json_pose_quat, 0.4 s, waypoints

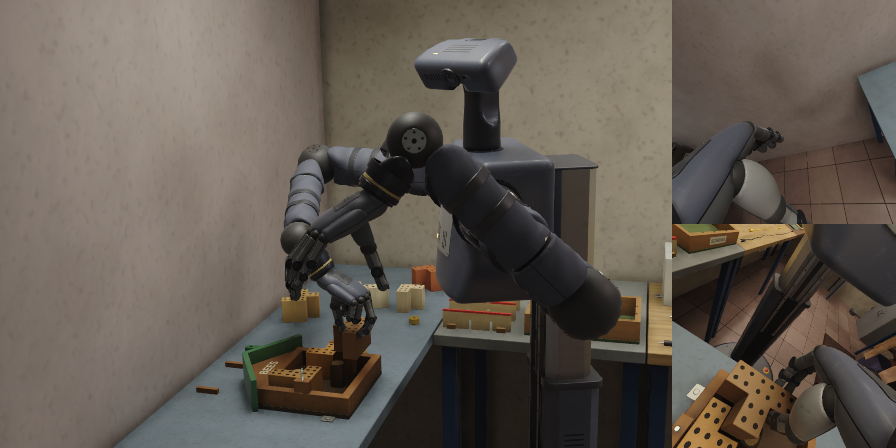R 298 -99 137, -2 -5 -100, -93 38 0, 25, tips 15 24 124, 23 65 125, 6 64 125, -10 43 56, -22 42 51. L 354 495 427, 0 0 -100, -100 0 0, 96, tips 15 12 123, 21 -106 124, 4 -106 125, -13 -107 122, -28 -104 102. Base. Camera 410 1639 797, -5 -97 -24, -100 6 -4
{"right": {"position": [0.298, -0.099, 0.137], "rotation": [0.021, 0.558, -0.830, 0.016], "gripper": 0.025, "thumb": [0.015, 0.024, 0.124], "index": [0.023, 0.065, 0.125], "middle": [0.006, 0.064, 0.125], "ring": [-0.010, 0.043, 0.056], "little": [-0.022, 0.042, 0.051]}, "left": {"position": [0.354, 0.495, 0.427], "rotation": [0.000, 0.707, -0.708, 0.000], "gripper": 0.096, "thumb": [0.015, 0.012, 0.123], "index": [0.021, -0.106, 0.124], "middle": [0.004, -0.106, 0.125], "ring": [-0.013, -0.107, 0.122], "little": [-0.028, -0.104, 0.102]}, "base": [0.000, 0.000, 0.000]}

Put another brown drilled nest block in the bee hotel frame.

{"right": {"position": [0.297, -0.099, 0.128], "rotation": [0.021, 0.568, -0.823, 0.016], "gripper": 0.011, "thumb": [0.017, 0.049, 0.117], "index": [0.022, 0.052, 0.121], "middle": [0.005, 0.053, 0.120], "little": [-0.022, 0.042, 0.050]}}
